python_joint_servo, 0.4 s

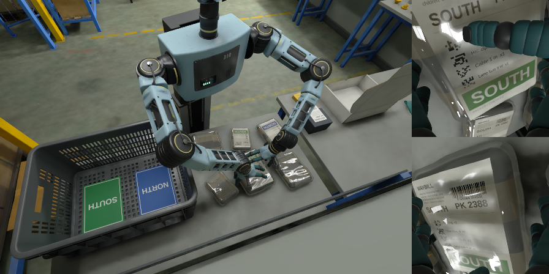R joints 81 16 -126 88 -109 30 19, 446 15 61, 15 35 -92, -37 -85 -38, 112, tips 19 -71 128, 19 72 128, -19 71 128, -19 -71 128. L joints 74 38 -115 93 -83 45 -66, 398 95 62, -15 -35 -93, -37 -85 38, 112, tips 19 71 128, 19 -72 128, -19 -71 128, -19 71 128. Torso joints 776. Base. Camera 618 -361 966, -45 29 -84, 52 85 2
right.servo_j([1.419, 0.273, -2.200, 1.539, -1.898, 0.523, 0.338])
right.gripper.move(0.112)
right.move_thumb(0.019, -0.071, 0.128)
right.move_index(0.019, 0.072, 0.128)
right.move_middle(-0.019, 0.071, 0.128)
right.move_ring(-0.019, -0.071, 0.128)
left.servo_j([1.290, 0.655, -1.999, 1.618, -1.445, 0.791, -1.154])
left.gripper.move(0.112)
left.move_thumb(0.019, 0.071, 0.128)
left.move_index(0.019, -0.072, 0.128)
left.move_middle(-0.019, -0.071, 0.128)
left.move_ring(-0.019, 0.071, 0.128)
torso.move(0.776)
base.move(0.000, 0.000, 0.000)

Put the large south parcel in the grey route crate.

right.servo_j([1.393, 0.249, -2.198, 1.498, -1.897, 0.517, 0.330])
right.gripper.move(0.108)
right.move_thumb(0.019, -0.061, 0.131)
right.move_index(0.019, 0.063, 0.131)
right.move_middle(-0.019, 0.066, 0.131)
right.move_ring(-0.019, -0.062, 0.131)
left.servo_j([1.269, 0.630, -2.000, 1.593, -1.454, 0.774, -1.143])
left.gripper.move(0.104)
left.move_thumb(0.019, 0.061, 0.132)
left.move_index(0.019, -0.056, 0.133)
left.move_middle(-0.019, -0.058, 0.133)
left.move_ring(-0.019, 0.056, 0.133)
